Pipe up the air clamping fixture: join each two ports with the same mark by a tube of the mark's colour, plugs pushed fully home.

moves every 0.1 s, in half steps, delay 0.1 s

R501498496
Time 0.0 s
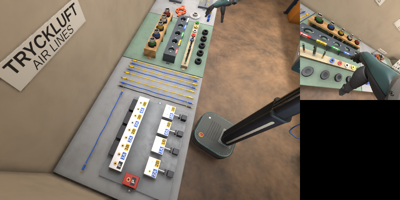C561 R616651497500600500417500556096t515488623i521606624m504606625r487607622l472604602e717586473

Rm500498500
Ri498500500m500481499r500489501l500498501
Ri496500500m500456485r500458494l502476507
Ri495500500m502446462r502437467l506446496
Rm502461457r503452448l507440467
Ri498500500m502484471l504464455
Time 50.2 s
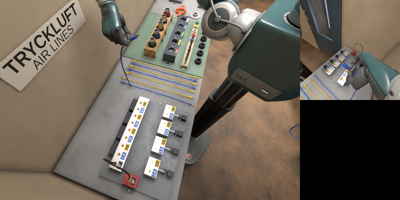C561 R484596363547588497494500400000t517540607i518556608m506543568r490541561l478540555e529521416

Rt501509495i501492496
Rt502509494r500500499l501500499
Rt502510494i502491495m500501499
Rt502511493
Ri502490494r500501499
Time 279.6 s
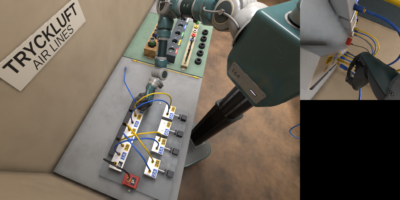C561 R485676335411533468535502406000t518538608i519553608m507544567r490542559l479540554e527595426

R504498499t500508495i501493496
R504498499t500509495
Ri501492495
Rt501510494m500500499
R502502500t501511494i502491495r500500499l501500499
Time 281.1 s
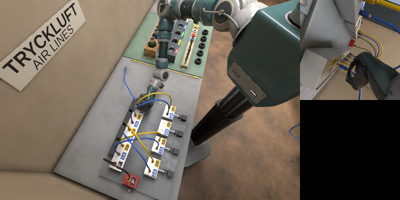C561 R486680335411533470535509407000t518538608i519553608m507545565r490542558l478541553e527597425

R504500499i503485490
Rt502518488i503485489m500500501
Ri503484489r500499501l500499501
Rt502519487i503484488
Ri503483488m500500501l500499501
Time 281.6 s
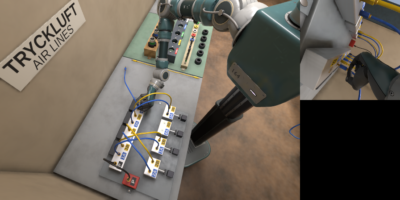C561 R486680335411533470535509407000t518538608i519553608m507544565r490542558l479541553e527597425

Rt503520486i504483487r500500501
Ri504482487
Rt503521485i504482486
Ri504481486r500500499
R504504499t503522484m500500499
R502508500i504480485
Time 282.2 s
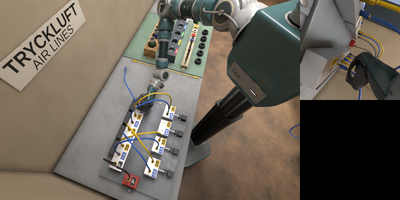C561 R486680336411533470535509407000t518539608i519553608m507544566r490542559l478540553e527597425

R504516499t503523483
R504522501i505479484
R504524501t504524482i505479483
R505530503
R505534505t504525481i505478482l500501500
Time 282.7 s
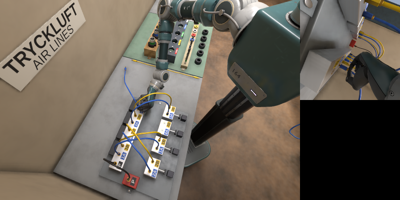C561 R486682335410532470535509407000t518539608i519553608m507544565r490542558l478540553e527599424

R506532503
R507534505t504526480i506477481
Rl501500499
Rt504527479i506477480
Ri506476480r500501499
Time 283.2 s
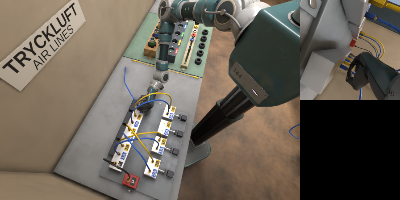C561 R486683335410531469535508407000t518539607i519553608m507544565r490542558l478541553e527600424

Rt504527478i506476479
Rt505528477m500500499
Ri507475478
Rt505529476
Ri507474477
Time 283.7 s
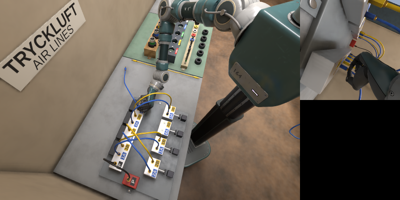C561 R486683336410531469535508407000t518539607i519553608m507544564r490543557l479541552e527600424

Rt505529475
Ri507474476r499500499
Rm500501499l500501499
R506532503t504524481i505479482m500500501r500499501l500500501
R506528503t502508494i502494494m499499505
R506520503t500495499i499507499m499499509r500499505l500499505
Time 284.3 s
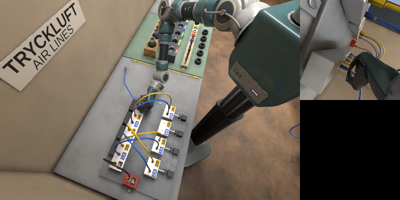C561 R486683336410531469535508407000t518539607i519553608m507544565r490542558l478541552e527600424

R506512503t500492500i499510500l500499503
R508506501t499491501i498511501m500500502l500499502
R510498499m500500502r500500502l500500502
R508484497t500499500i500501500m500500502r500500502
R517486504i500498500r500500502
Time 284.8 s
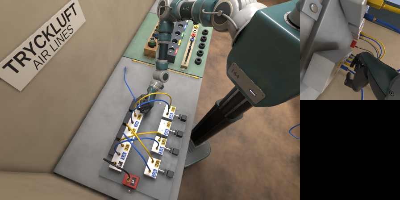C561 R487683336411534470535509407009t517530607i518565608m506543573r490541563l478540557e527599424

R525482509r500500502l501500501
R534476513500498500500
R536470523503496495500
R531464536507492491500r500499501l500499501
R526466555512482484500
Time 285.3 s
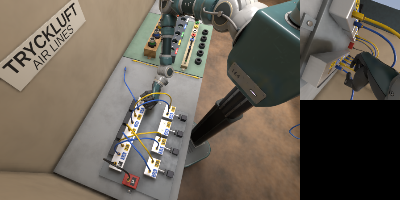C561 R494677340412536469537510407007t518531607i518563608m506543574r490541565l479540558e529593428

R522470572515476478500
R513480581519474475500
R509490580521476477500
R505496578523476479500
R501496577524478481500
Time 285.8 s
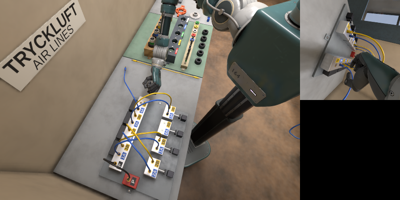C561 R498672359428557459557514419007t518531607i518563608m506543574r490540566l478539559e532570435

R495496577526478480500
R493498578526476480500e495456497
R482498585531472479500e487462492
R471498595537468479500e480474489
R452496602542468482500
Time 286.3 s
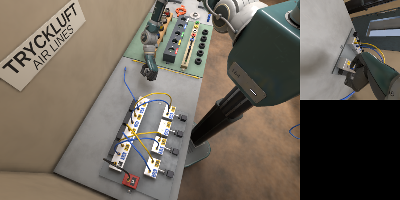C561 R496672380449577462576520438007t518531607i518563608m506543574r490540566l478539559e532558435

R438498602546466483500
R422504592549466487500
R412512581549468491500
R413530569546472496500
R417550554540476498500
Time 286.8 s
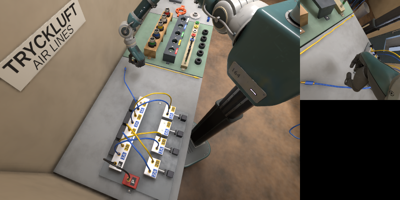C561 R481673403467593481592527470007t518531607i518563608m506543574r490540566l478539559e530567434

R428568534535480501500
R438580519529482502500
R451578509523486503500
R462568503517488504500
R472552502513490504500
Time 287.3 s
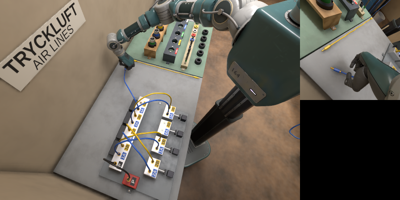C561 R463690415469595503595531494007t518531607i518563608m506543574r490540566l478539559e525599422

R480538499508492503500
R488524498506494503500
R494514497
R497508496
hold
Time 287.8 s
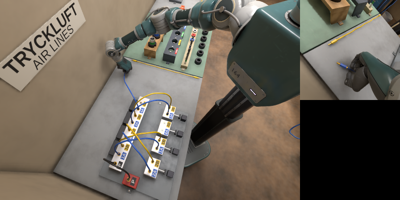C561 R458700416467594509594533501007t518531607i518563608m506543574r490540566l478539559e520606414

R502498498
hold
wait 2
R506504499502502500500
R508508499502504500500
R510514499502504500500
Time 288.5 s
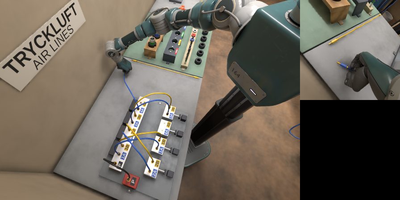C561 R457700416467594509594533501007t518531607i518563608m506543574r490540566l478539559e520607413

R510516499502504502500
R510518499
R508514499500502500500
R506510499
R504504497
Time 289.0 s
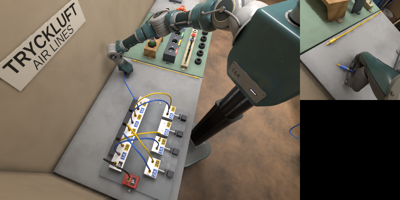C561 R459705416467594511594533499007t518531607i518563608m506543574r490540566l478539559e520609412

R504502497
hold
hold
Rt500502500i500498500
Rt500505500i501495501
hold
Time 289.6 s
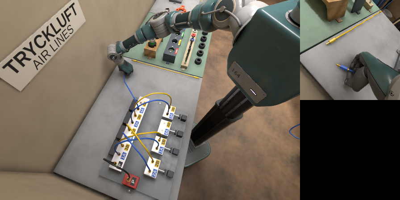C561 R459705416467594511594533499005t518532607i518562608m506543574r490540566l478539559e520610411

Ri501495500
Ri500494500
Rt500501500i500495500
Rt500502499i501495499
Rt500504499i501494498
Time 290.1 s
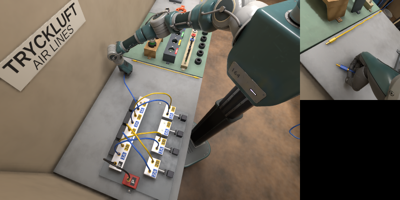C561 R459706416467594511594533499000t518535607i519555609m506543574r490540566l478539559e520610411

hold
Rt500501499i500498499
Rt500504497i501495497m500500499r500500499
Rt500506497i501494496m500500497r500500497l501500497
R502496500
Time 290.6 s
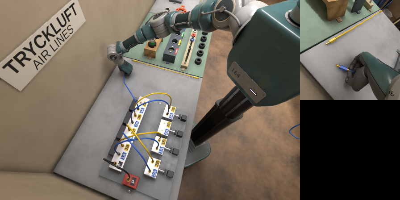C561 R459706416467594511594533499000t518536607i519553609m506543573r490540565l478539559e520610411

R502490498m500500497r500500497
R504480497m500500497r500500497l501501498
R504468497t500505498i501495497m500500497l501501498
R504460501m500500497r500500497l500501498
R504464499m500500497r500501498l500500498
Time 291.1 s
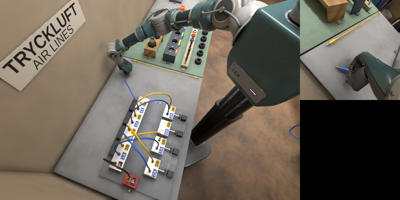C561 R459702416467594511594533499000t518536607i519553609m506544569r490540561l479540555e520608413

R502474500r500501498l500501498
R502486498m500501498
Rr500501499
hold
hold
R508492497498502500500m500499502r500500501l500499501
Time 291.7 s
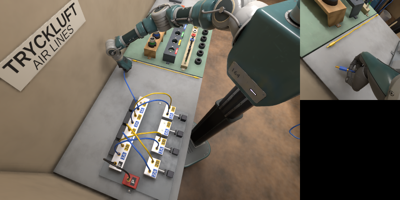C561 R459697416467594511594533499000t518536607i519553609m506545565r490542558l479541552e521604416

R513484494m500499503r500500502l500499502
R527470488494504499500m500499503r500500503l500499503
R540454480490508497500m500500503
R555432472488512500500
R566416466486514500500r500499501l501500501
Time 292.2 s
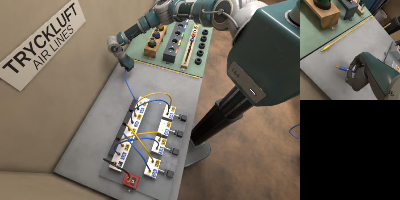C561 R464692414468594508594532494000t518536607i519553609m506543568r490541561l478540555e524599422

R577406459484516502500m500500501
R582404452484516502500m500500501r500500501
R591414443484518502500l500500501
R596430438484520504500m500500501
R604454433483522506500t500506497i501494496e500368486
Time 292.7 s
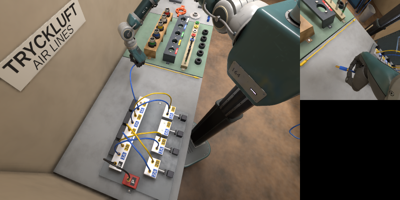C561 R485668401466594501591533475000t518536607i519553609m506543570r490541562l479540557e530565434

R609474428481524507500t500505498i501495497
R612490422479526507500
R612496418477526509500
R609500412471526510500r500500501
R604500409465526513500
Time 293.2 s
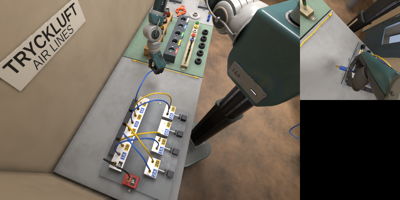C561 R512663382459591493581533451000t518536607i519553609m507543570r490541563l479540557e530541430

R590502411463524513500
R579502414464524515500e473542498
R574504407464526517500
R574502395464532517500i501494497
R567502386464538519500i501495497r500500499
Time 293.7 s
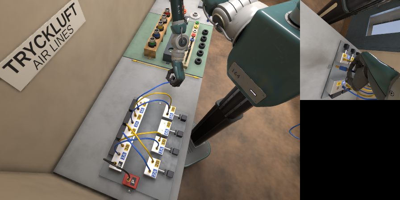C561 R533663359444580477563522425000t518536607i519553609m507543570r490541563l479540557e525548430

R556502383471542520500
R544502381474544520500l500500499
R523502378474544520500
R505502376474546520500t500505497m500500499
R477504378477546521500t500506497i501494496r499500499
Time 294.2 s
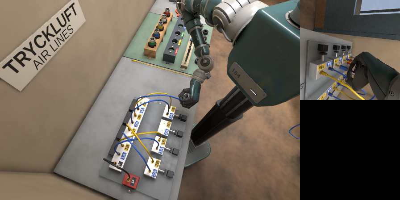C561 R543663330424562484527508404000t518537607i519553609m507543570r490541562l479540556e549596435

R454508385479542523500t500507497i501493496
R434518406481534523500
R427528429485526520500t500508496i502492495e521574420
R433540457490514516500e492546447
R446544475495506509500t500509495i501491494e483526468
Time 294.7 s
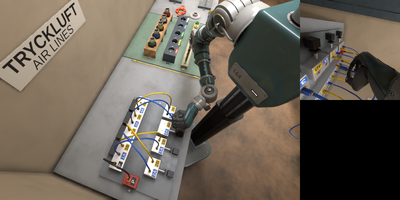C561 R531666308412547501497495400000t518537607i519553609m507543569r490541562l478540556e571630413

R464542489497502505500t500510495i500490494e486514484
R477534493t499510494
R487524496t499511494m500501499r500500499l501500499
R494514497t501512494i502489493m500501498
Rt501512493i503488492r500501498l500501498
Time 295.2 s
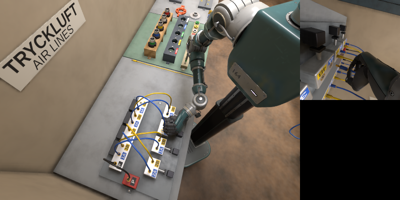C561 R521676304409542502494492401000t518537607i519553608m507544569r490541561l479540556e568634407

Rt501513493
Ri503487491m500500499
Rt501514492r500500499
Ri503486491m500500499
Rt501515491i503486490
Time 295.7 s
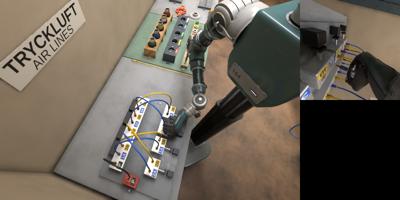C561 R521676305410543502494492401000t518537606i519553608m507544567r490542559l478541554e568634407

Rt501516491i503485490m500500499
Rt501516490i503485489l501500499
R500502498t502517490i504484489
R496506501t502517489i504484488
R492512501t502518489i504483488
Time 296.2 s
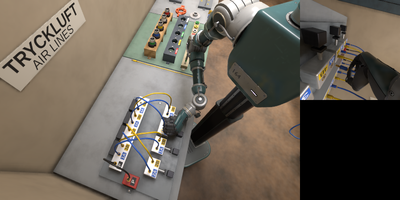C561 R521676305410543502494492401000t518537606i519553608m507544566r490541559l479541553e568634407

R492516501i504483487
R494516499500500502500t502519488i504482487
R500514498r500501499
R504510497503500504500t502520487i504481486
R505508495505500509500
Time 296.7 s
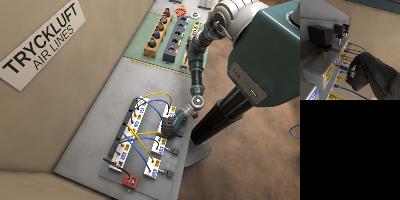C561 R519680305409542502494492401000t518537606i519553608m507544566r490542558l479541553e567635407

R507506495506500511500t502521486i504480485
R505504495503500508500
R502504500503500504500t503522485i505480484
R500502500i505479484
Rt503523484i505479483
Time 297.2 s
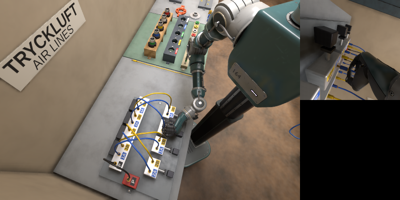C561 R520681305407536504494495400000t518537606i519553608m507544566r490542558l479541553e568636405

Ri505478483m500500499
Rt503524483i505478482
R500508498
R500516498t503525482i505477481
R502526500
R502534502t504525481i506476480r500500499l500500499
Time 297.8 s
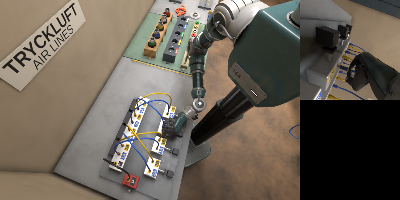C561 R520682305407536504494495400000t518537606i519553608m507544565r490542558l479541553e568636405

R503536504t504526481
R503538504i506475479m500500499
R505530503t504526480
R505530503t504527479i506474478
Rl500501500
Ri507474477r500501499
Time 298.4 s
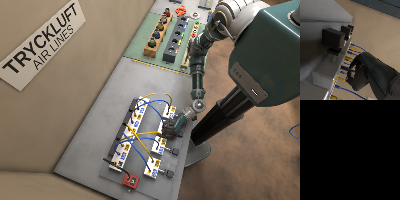C561 R520684305406535503494494400000t518538606i519553608m507544564r490542557l478541552e568637404

Rm500501500
R504526501t503521486i505480485m500500502r500500502l501499501
R504522501t501506497i501495495m500497504r500498504l501497503
R504516501t500494501i499507500m500499505r500498508l501497505
R504508501t500492501i499509500m500500504l500499506
R504496499t503492502i499508501m500500503r500499504l500501503
R504486497m500500502r500500502l500500502
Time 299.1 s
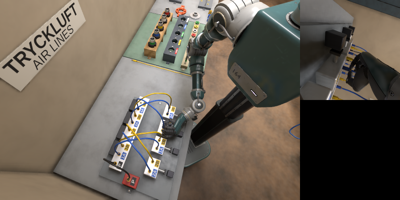C561 R520686305407537503494495400000t516536605i518558607m507543569r490541563l479539556e569637404

R514486498t500499500i500501500m499501504
R522488499t500501500i500499500
R533486501500500498500
R537482507499498494500m500500501
R539484521500496486500
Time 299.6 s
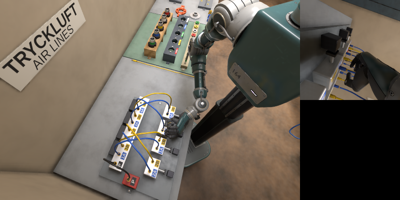C561 R524682305407536503494495400008t518531607i518564608m506544574r490540566l479539559e571636405

R538490537499492478500
R534498558499486466500e466438573
R534504572500482456500e441418585
R533508578499478450500
R533510578501476447500
